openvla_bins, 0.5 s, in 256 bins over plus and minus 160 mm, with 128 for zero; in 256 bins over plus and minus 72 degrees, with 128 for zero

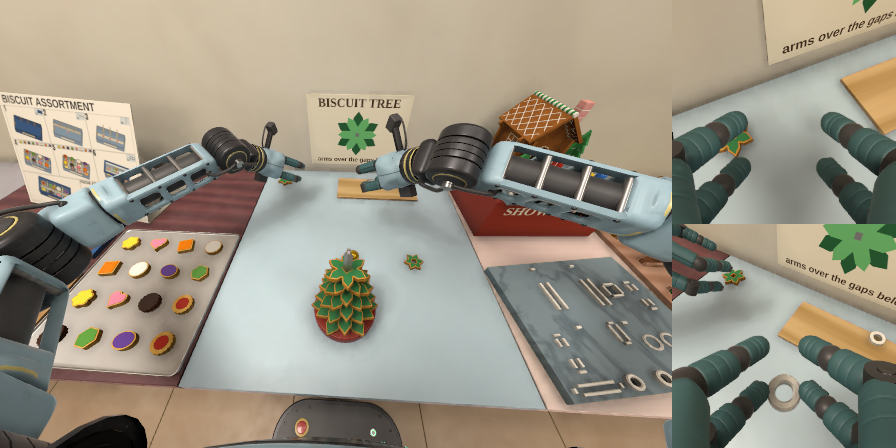R 78 -112 504, -39 -11 92, 87 -37 33, 19, tips 19 -17 131, 19 18 131, -19 18 132, -19 -19 131. L -132 -158 644, 37 -7 93, 88 35 -33, 49, tips 19 32 131, 19 -32 131, -19 -32 131, -19 32 131. Base. Head 3 47. Camera 460, 0 -68 -73

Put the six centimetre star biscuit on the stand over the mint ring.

112 149 69 128 103 102 43 128 128 128 128 128 128 128 127 127 128 129 127 108 110 176 131 111 109 110 128 128 128 128 128 128 128 128 128 128 128 128 128 128 128 128 128
